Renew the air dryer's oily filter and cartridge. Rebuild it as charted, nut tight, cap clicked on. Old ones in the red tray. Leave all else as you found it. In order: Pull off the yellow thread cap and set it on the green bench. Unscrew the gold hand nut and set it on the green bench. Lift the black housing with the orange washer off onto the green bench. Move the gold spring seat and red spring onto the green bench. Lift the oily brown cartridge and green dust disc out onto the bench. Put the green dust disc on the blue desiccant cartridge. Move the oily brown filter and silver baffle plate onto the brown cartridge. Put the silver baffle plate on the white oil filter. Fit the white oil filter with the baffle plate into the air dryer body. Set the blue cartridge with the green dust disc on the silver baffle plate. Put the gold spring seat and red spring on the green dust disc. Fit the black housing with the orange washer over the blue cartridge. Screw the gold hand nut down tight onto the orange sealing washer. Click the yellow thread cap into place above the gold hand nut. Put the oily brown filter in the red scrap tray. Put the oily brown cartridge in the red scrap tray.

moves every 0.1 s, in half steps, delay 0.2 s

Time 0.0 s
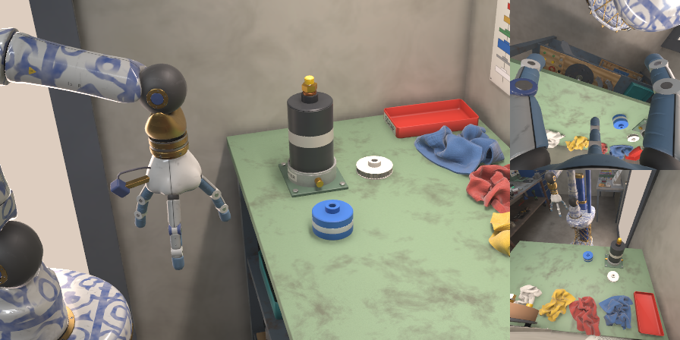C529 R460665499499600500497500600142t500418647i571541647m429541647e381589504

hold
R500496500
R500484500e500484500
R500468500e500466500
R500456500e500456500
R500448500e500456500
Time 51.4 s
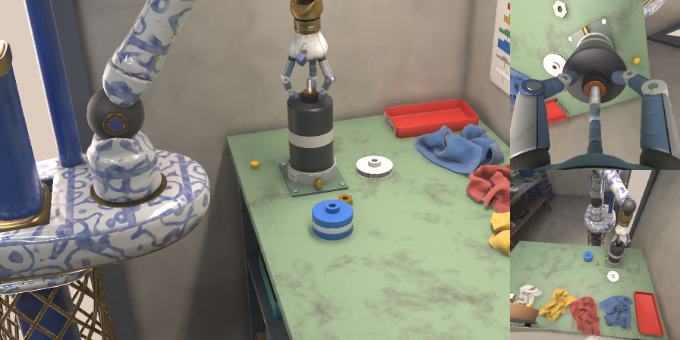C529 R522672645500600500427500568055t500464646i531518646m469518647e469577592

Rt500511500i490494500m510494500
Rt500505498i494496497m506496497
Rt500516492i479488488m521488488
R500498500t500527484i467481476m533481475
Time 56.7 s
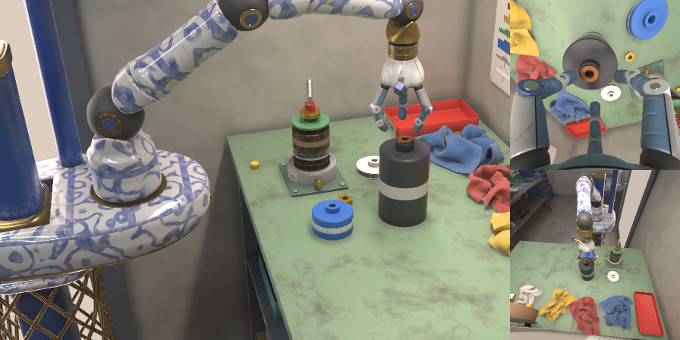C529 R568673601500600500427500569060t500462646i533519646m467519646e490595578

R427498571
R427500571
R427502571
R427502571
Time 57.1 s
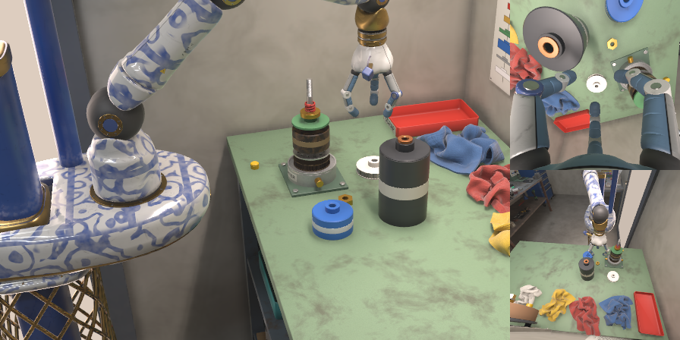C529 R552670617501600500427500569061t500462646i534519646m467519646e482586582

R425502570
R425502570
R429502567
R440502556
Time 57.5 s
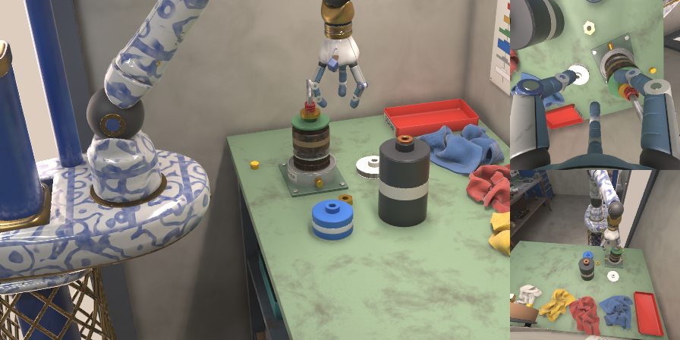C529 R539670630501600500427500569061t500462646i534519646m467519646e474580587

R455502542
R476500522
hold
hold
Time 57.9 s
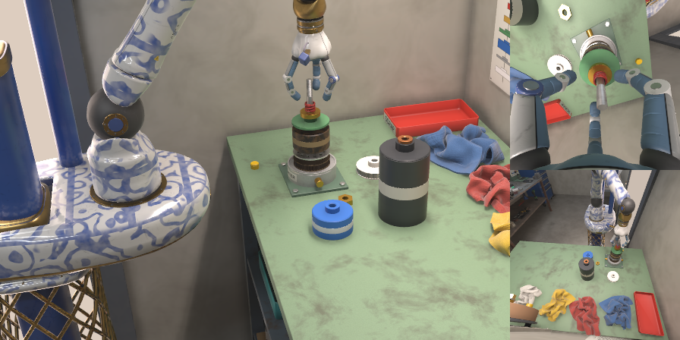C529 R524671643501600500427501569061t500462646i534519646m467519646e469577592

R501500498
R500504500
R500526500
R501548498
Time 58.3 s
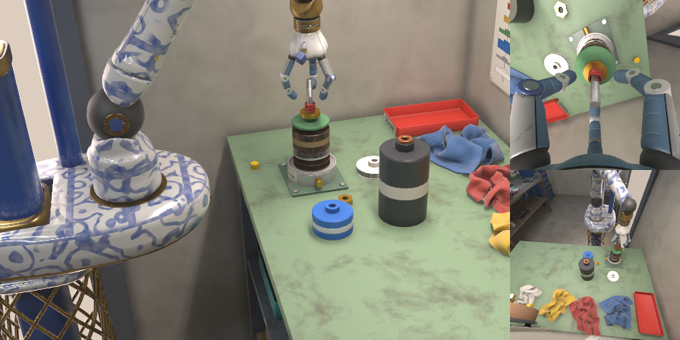C529 R523671645500600500427500569061t500462646i534519646m467519646e469577592

R501554498
R498548499t500502500i498499500m502499500
R499528502t500507500i493496500m507496500
R500512500t500511500i490494500m510494500
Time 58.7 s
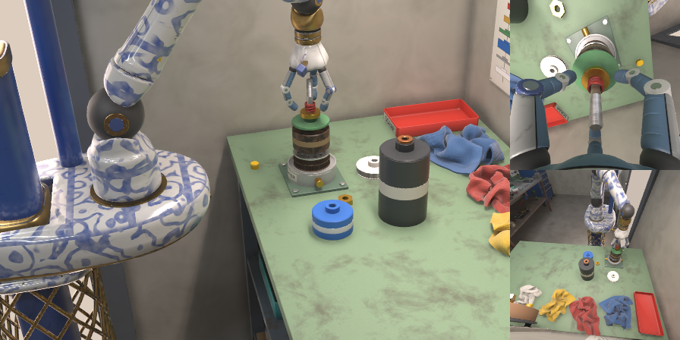C529 R523679645500600500427500569061t500462646i534519646m467519646e472579593

Rt500511500i490494500m510495500
Rt500502500i497498499m503498499
R500500500t500504498i493496497m507496497
Rt500508497i488493495m512493495
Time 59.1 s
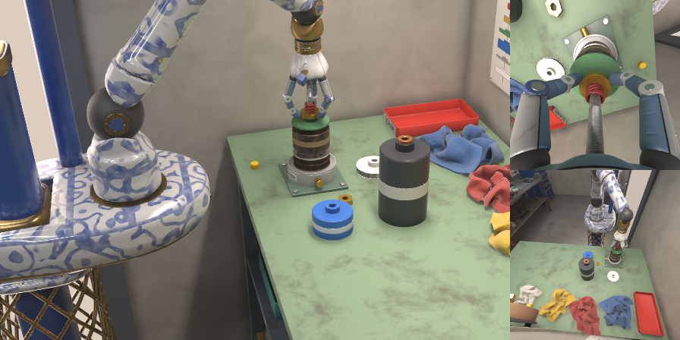C529 R523683645500600500427500569044t500470646i527515647m474515647e474581594

R500494500t500510497i487493495m513492495
R500472500m512493495
R498446499t500509497
R498422499
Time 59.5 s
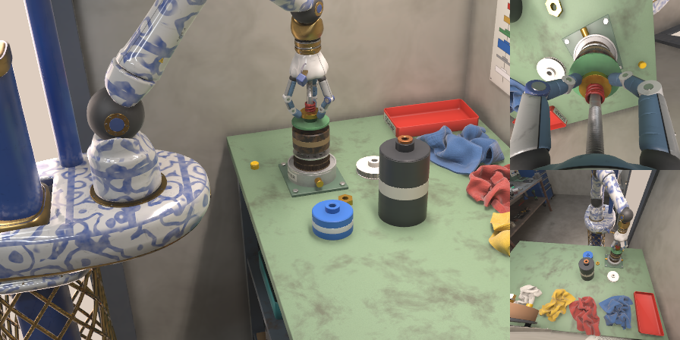C529 R522684645500600500427500569042t500471646i526515646m475514646e473580594

R500410500
R500418500
R498434499
R499446502
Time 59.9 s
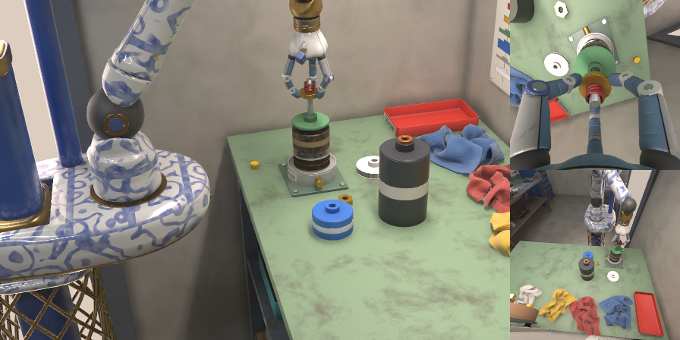C529 R523668645500600500427500569042t500471646i525515646m475514646e468576592

R497456508
R491474530
R483494554
R478520572
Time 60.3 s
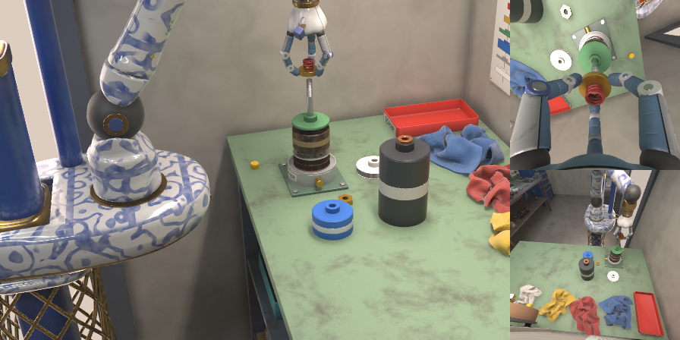C529 R522656646500600500427500569042t500471646i525515646m475514646e465574591

R473544579
R470566572
R470580562
R471588548i489493496
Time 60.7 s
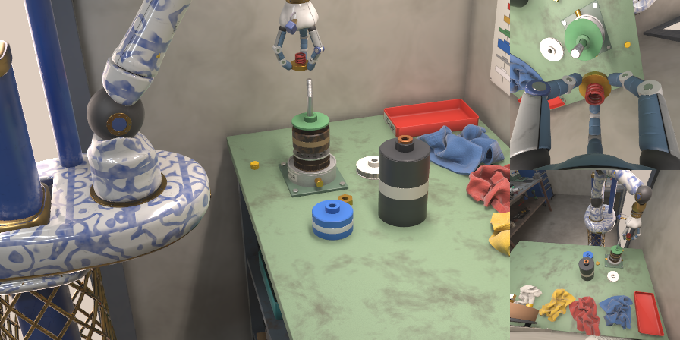C529 R518660660500600500427500569042t500471646i525515646m475514646e468578598

R473594537
R473598530
R474600526
R470600521
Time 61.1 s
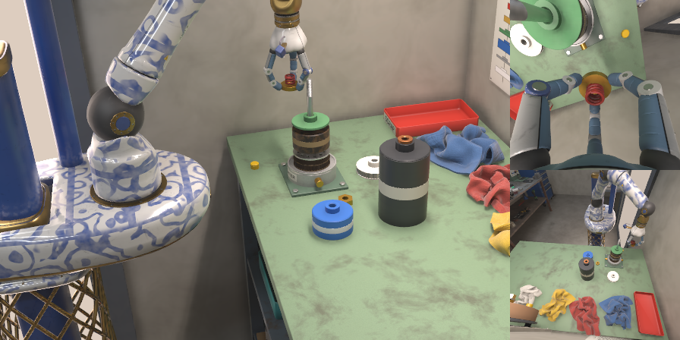C529 R511679671500600499427500569042t500471646i525514646m475514646e473584607

R470598521
R467594526
R465592529
R470582528
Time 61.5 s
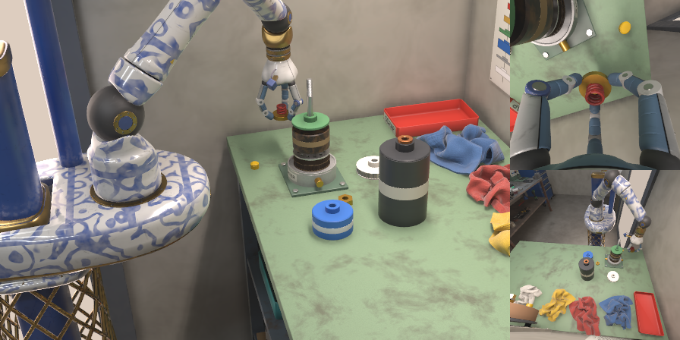C529 R505701676500600499427500569042t500471646i526514646m475514646e477592615

R479570522
R489556512
R498544503t500507498i492494497m509495497
R500524500t500502499i497498499m503498499
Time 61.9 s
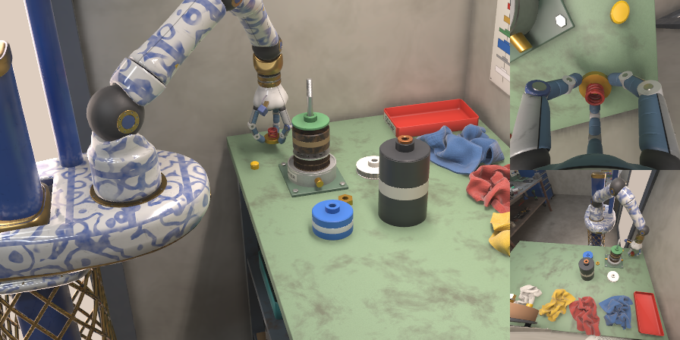C529 R499719682500600499427501568042t500471646i526514646m475514646e479602625

R501508498t500499500i501500500m499500500
R498502499t500499500i501501500m499501500
Rt500498500i501501500m499501500
R500500500t500498500i502502500m498501500
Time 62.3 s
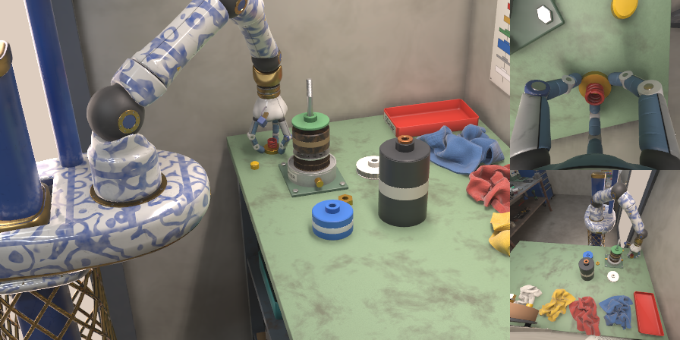C529 R499726683500600500427500569044t500470646i526515646m474514646e480606627

Rt500494500i505503500m495503500
Rt500494500i507504500m494504500
Rt500495500i507505500
Rt500497500i506504501m497502500
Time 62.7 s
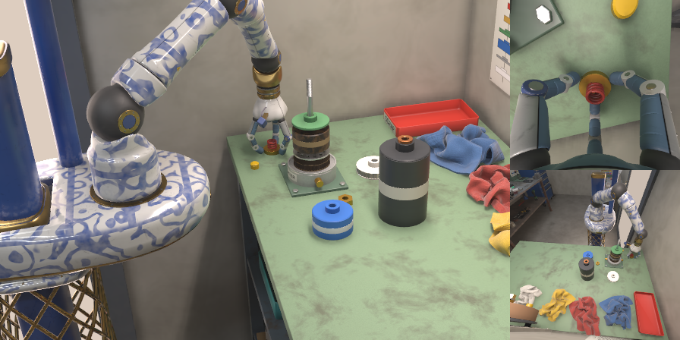C529 R499726683500600500427500569049t500467646i528516646m472516646e480606628

Ri505503501
R504476498502500501500
R507444497503500502500t500498500i504503500m498501500
R515420493503500502500t500493500i505503500m493504500
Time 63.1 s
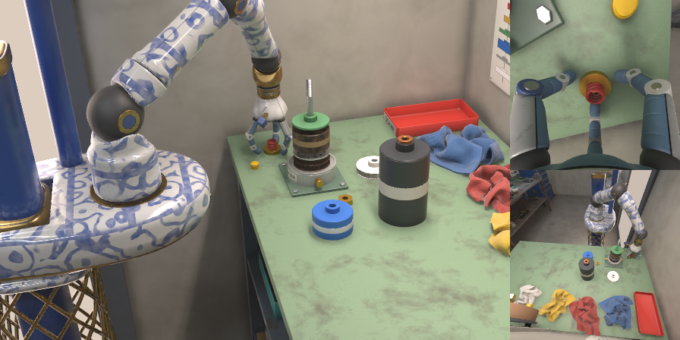C529 R499726683500600500427500569062t500461646i535520646m467519646e480606628

R527410490502500504500t500488500i508505500m489507500
R538408485504500505500t500484500i512507500m485509500
R546410481504500505500t500482500i514508500m484509500
R547412475504500505500t500483500i514508500m484509500
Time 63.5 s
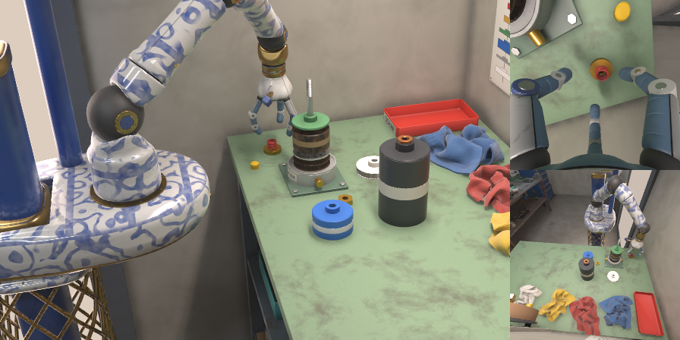C529 R503708681498600503427497569079t500453646i542524647m460523646e479598620

R547416472504500505500
R546418464505500506500
R543420457505500506500m498501500
R537424445505500506500
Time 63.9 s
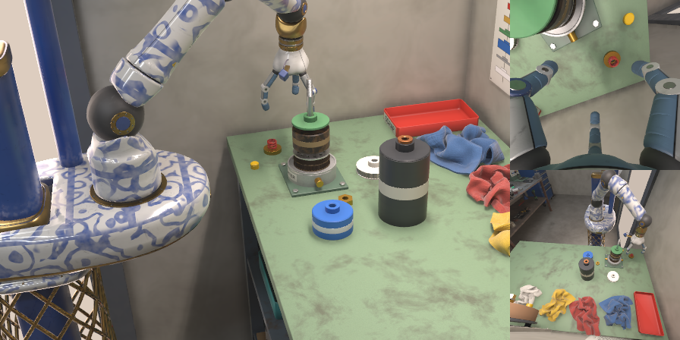C529 R512692677495600506427493568113t500435647i556532647m444532647e480592610

R531434433504500508500
R524454419506500509500i501500500
R519480408509500509500
R520512406509500509500
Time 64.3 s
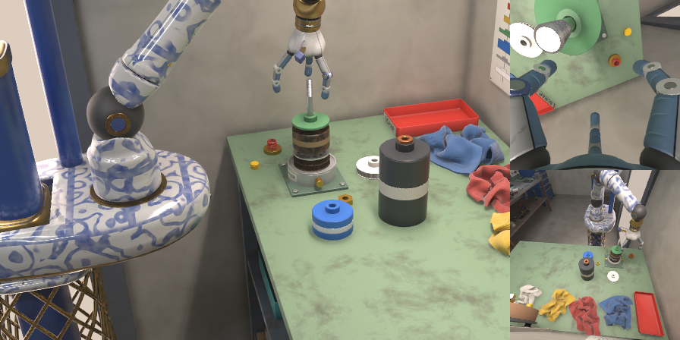C529 R521674663489599510428485568117t500433647i557533647m442534647e479586598

R526536415507500510500
R528548434507500510500
R525546454506500509500
R516530474504500505500
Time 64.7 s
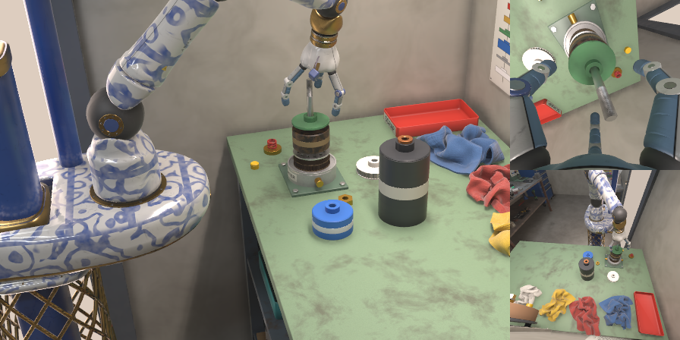C529 R525678645483597517430476567118t500433646i558533647m442534647e479584585

R507512490
hold
hold
R498514503
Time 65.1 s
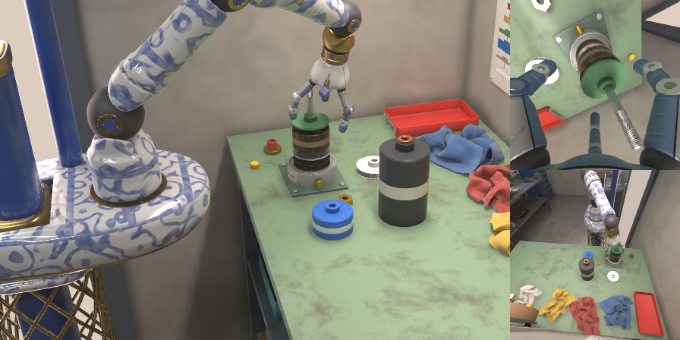C529 R528683640479596520430472566118t500433646i558533647m442534647e484588580

R497530505
R498536503
R500534500
R500536500
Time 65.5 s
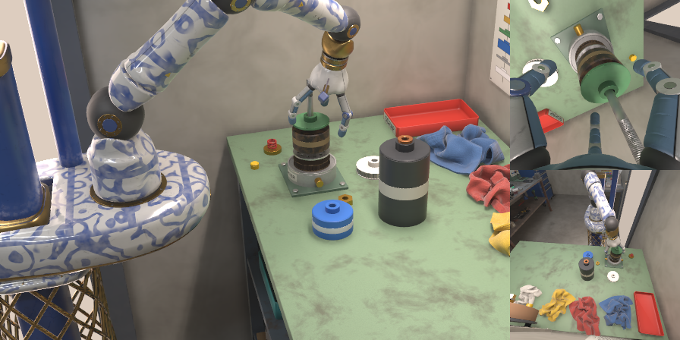C529 R528686640479596519430472566118t500433646i558533647m442534647e485589581

R500536500
R500532500
R500528500t500503500i498499500m502499500
R500518500t500509500i493496500m507496500
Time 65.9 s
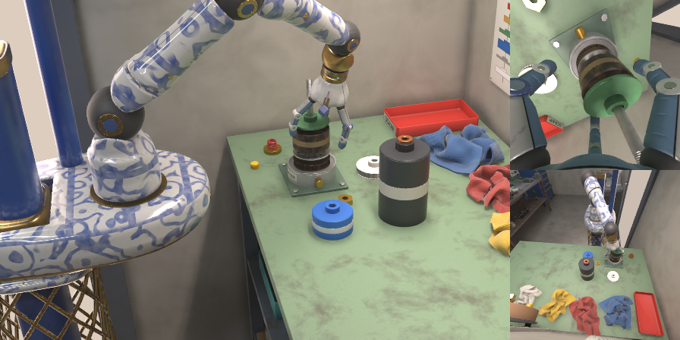C529 R528694641479596519430472566118t500433646i558533647m442534647e488592582

R500508500t500512500i490495500m510494500
Ri490495500m510494500
R497500500t500506500i496498500m510494500
Rt500503500i502501500m500501500
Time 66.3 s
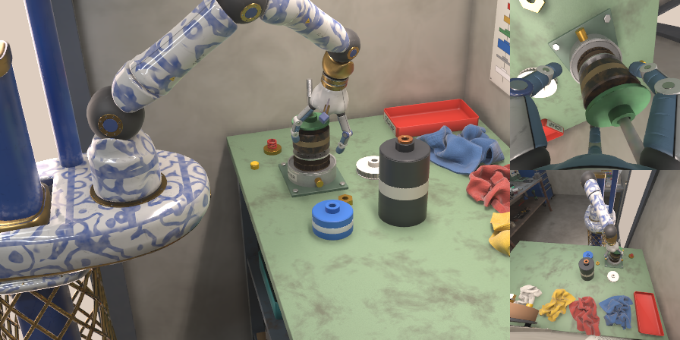C529 R528698641479596519430472566101t500443647i552530647m449529647e489594582

R499500502t500504500m500501500
R499500502t500506500
Rt500502500i499500500m501500500
R497498500t500497500i494497500m506497500
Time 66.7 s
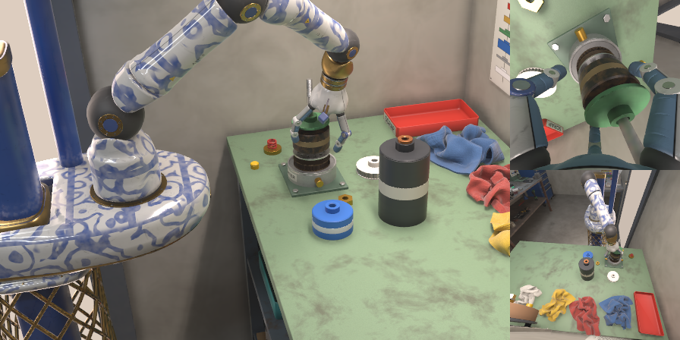C529 R527698641480596519430472566098t500448647i553530647m449528646e489594582

Rt500499500i489494500m511494500
Rt500503500i487493500m514493500
Rt500505500
hold
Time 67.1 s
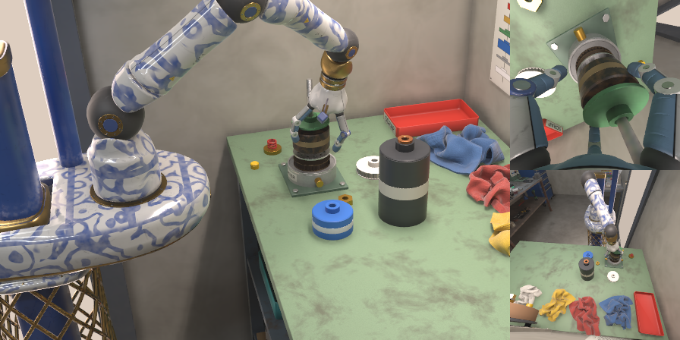C529 R527698641480596519430472566094t500448647i551528647m451526646e489594582

hold
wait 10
R501476498
R501448498
R501420498
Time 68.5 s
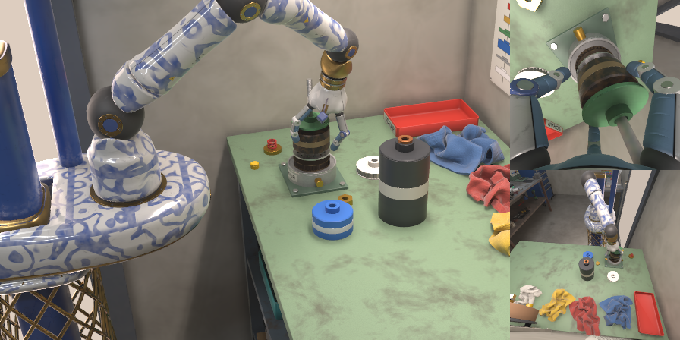C529 R527698641480596520430472566090t500453647i551527647m451525647e489594582

R501404498
R501396498
R501394498
R500396497
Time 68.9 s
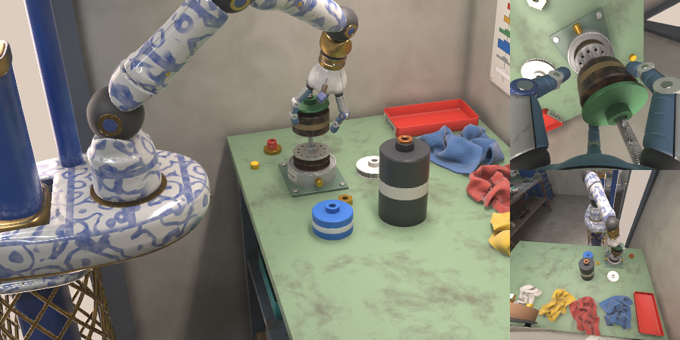C529 R527684641480596519430472566090t500453647i551526647m451525647e484588581

R501400498
R501412498
R501428498
R499444502
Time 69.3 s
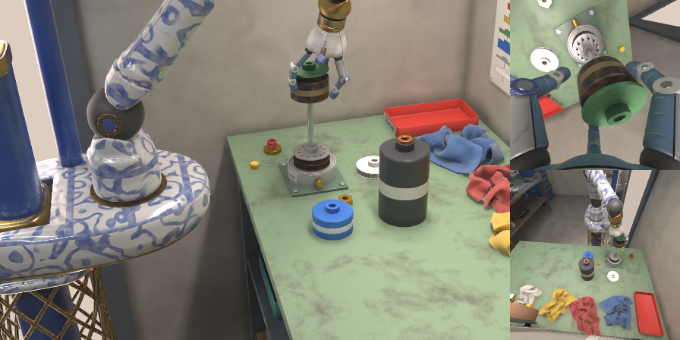C529 R527665641480596519430472566090t500453647i551526647m451525647e477582581

R497454510
R498470538
R498488568
R503512588
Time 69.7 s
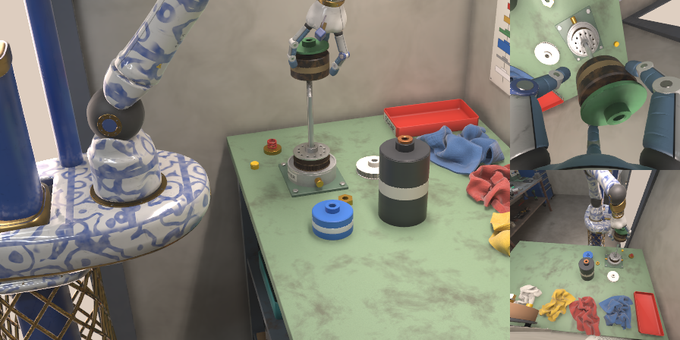C529 R527651641480596519430472566089t500453647i551524647m452523647e474580582

R508534592502500501500
R515558582
R519576570
R520590558
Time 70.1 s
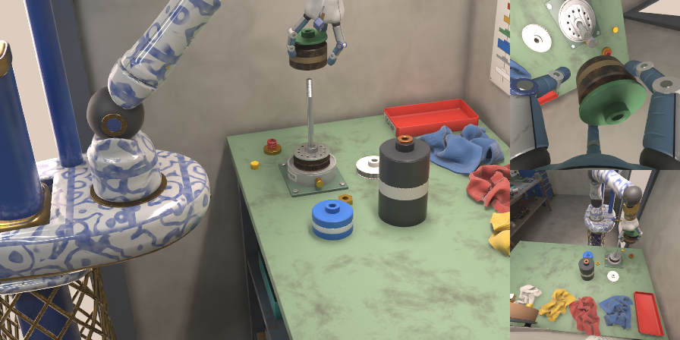C529 R528652659479596519430472566089t500453647i551524647m452523647e481586592

R519596548
R519598543
R516600539
R514602539
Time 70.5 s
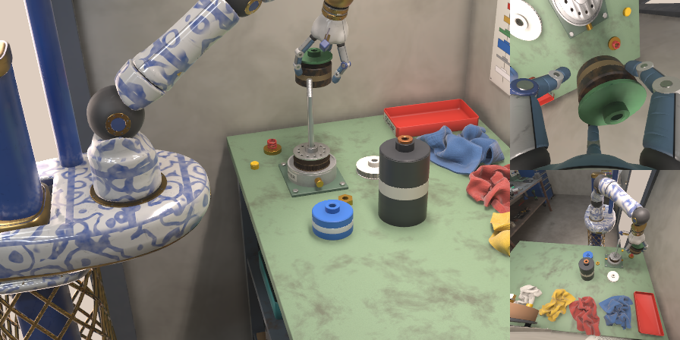C529 R532671672479596519430472566089t500453647i551524647m452523647e489599602

R511600540
R508600540
R505600538
R502590531
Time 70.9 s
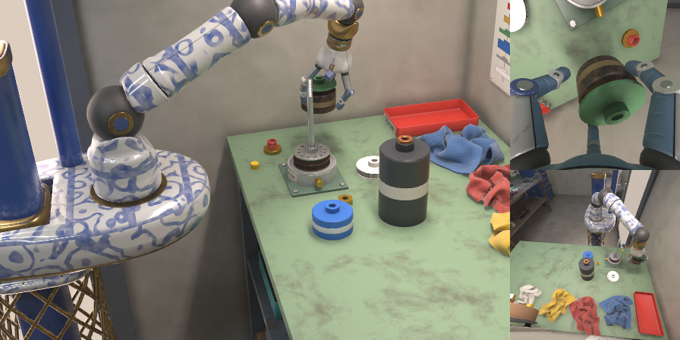C529 R534693681479596519430472566089t500453647i551524647m452523647e494613611

R501578523
R502562511
R502546504i489497500m511497499
R501524498t500495500i493500500m506500500
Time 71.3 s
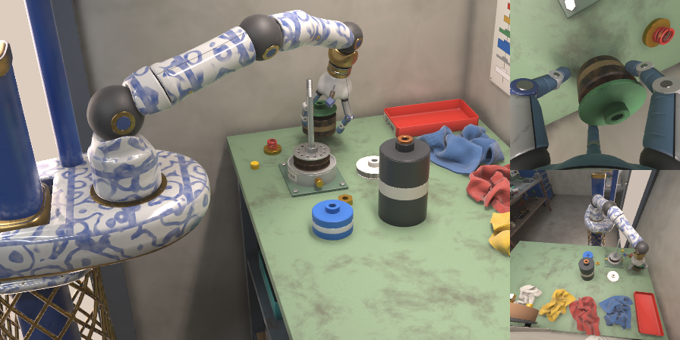C529 R535713688479596519430472566089t500453647i551524647m452523647e496628619

R501508498t500487500i501505500m497506500
Rt500482500i507508500m490509500
R498498499t500485500i508509499m490510499
R498500499i506507499m492508499
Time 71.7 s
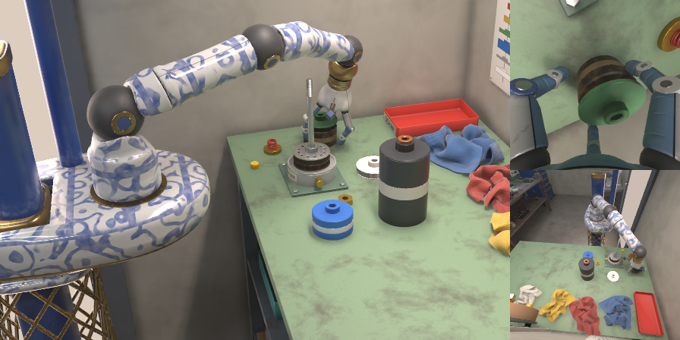C529 R535720689479596519430472566093t500448647i551525647m451523647e496633620

Ri502503500m497504500
Ri500501500m500501500
hold
R500494500
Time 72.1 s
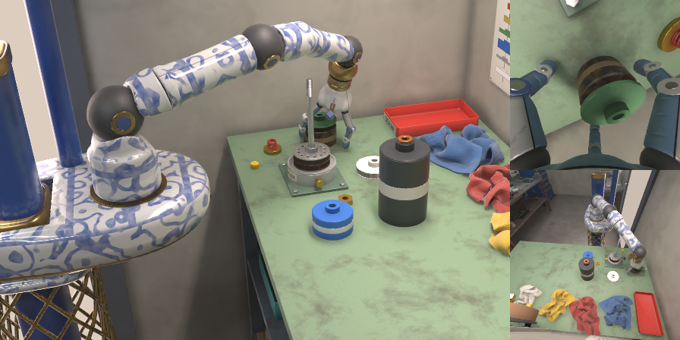C529 R535720689479596520430472566119t500433647i559534647m441534647e497632619

R500470500
R497444500
R495438504496500495500
R491446509490500490500
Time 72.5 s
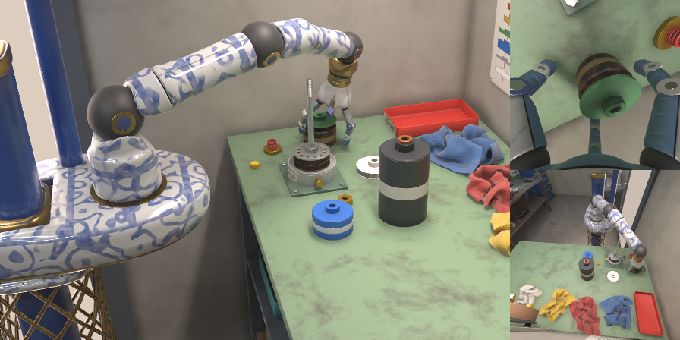C529 R535716689479596520430472566118t500433647i558534647m442533647e496631619

R482444519483500483500
R476440522478500476500t500503500i498499500m502499500
R479456519479500478500t500509500i493496500m507496500
R487480511483500483500t500512500i490494500m510494500
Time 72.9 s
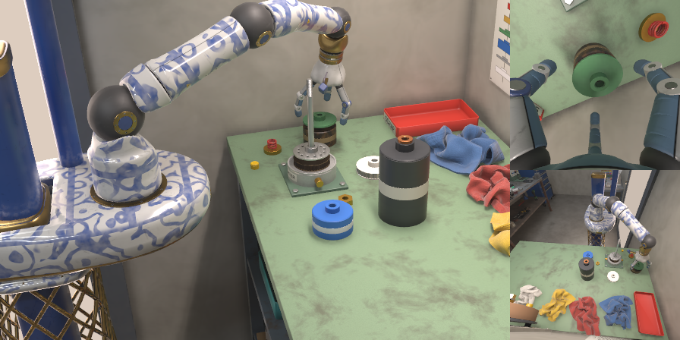C529 R533703691489599511428485568118t500433647i558534647m442533647e492621622

R498494503490500490500i490494500m510494500
Rt500506500i490494500m510494500
Rt500503500i489494500m510494500
Rt500504500i489494500m510494500
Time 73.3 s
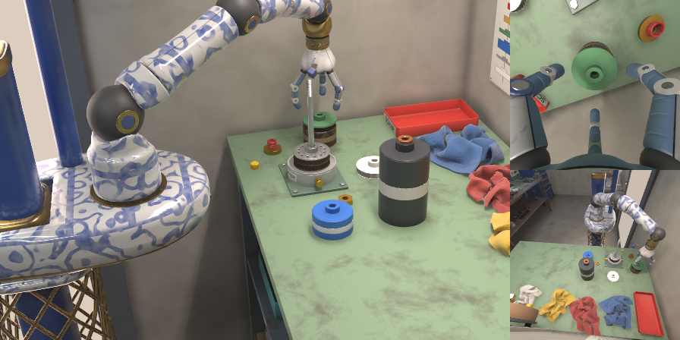C529 R531699693500600501427500569095t500445647i548528647m452528647e485616628

Rt500506500i490494500m510494500
Rt500508500i490494500m511494500
Rt500510500i490494500m511494500
Rt500512500i496497500m505498500
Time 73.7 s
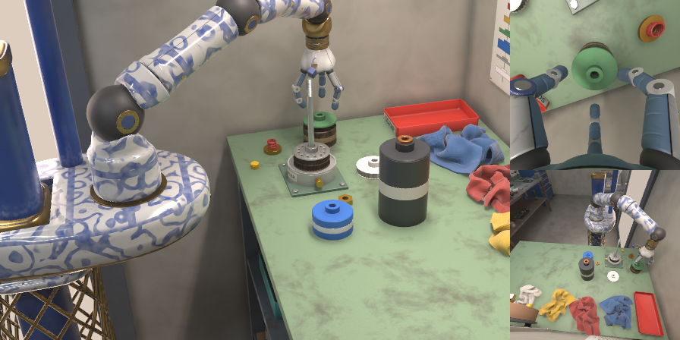C529 R531699693500600501427500569073t500450647i536521647m463521647e485616628

R498502499t500512500i496497500m504498500
R498508499t500501500m503499500
R500512497t500504499i491495498m509495498
R501514498t500504500i499500500m501499500
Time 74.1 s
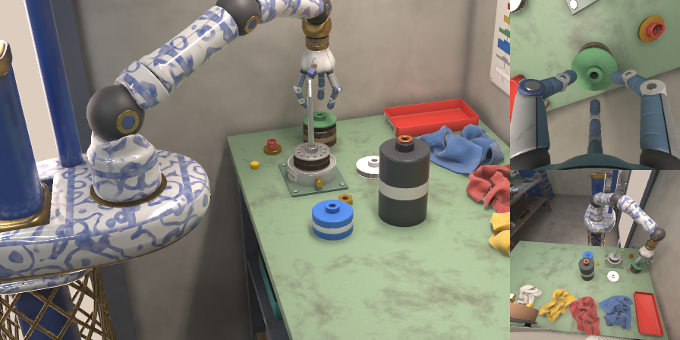C529 R531700693500600500427500569053t500464647i529517647m471517647e485616628

R501514498t500506499i496498499m504498499
R500514500t500501500i503502501m497502501
R498514499t500501500
R498514499
